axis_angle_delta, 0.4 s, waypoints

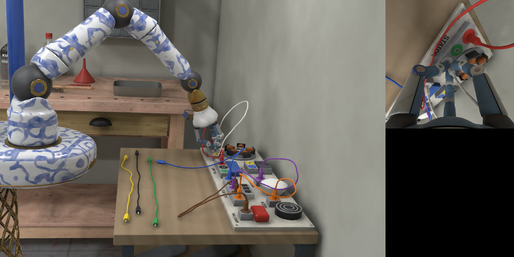R 573 339 57, 37 19 -91, 83 37 42, 6, tips 0 -10 144, 10 5 145, -11 6 146. Base. Camera 665 -1264 562, -10 96 -27, 99 13 6

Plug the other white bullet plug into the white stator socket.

position: 0.0 0.0 -0.7; rotation: 0.53 -0.85 0.03 0.1; gripper: 1.0; thumb: 0.0 1.6 -1.1; index: -2.4 -1.2 -1.7; middle: 2.5 -1.4 -1.8
base: 0.0 0.0 0.0
